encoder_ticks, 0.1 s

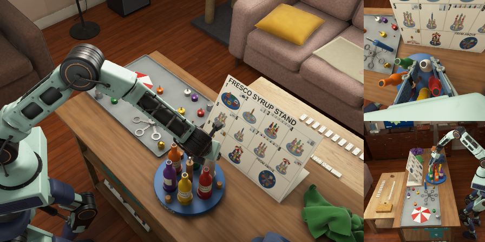R joints 3 46 -20 90 60 50 -108, 648 -47 171, 32 39 -87, 78 -63 0, 39. Torso joints 364. Base. Camera 376 -715 1184, 16 63 -76, 97 -26 -1
2077,2574,1818,3066,2727,2622,815,39,364,0,0,2048

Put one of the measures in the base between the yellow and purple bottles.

2074,2561,1813,3067,2717,2630,827,39,364,0,0,2048
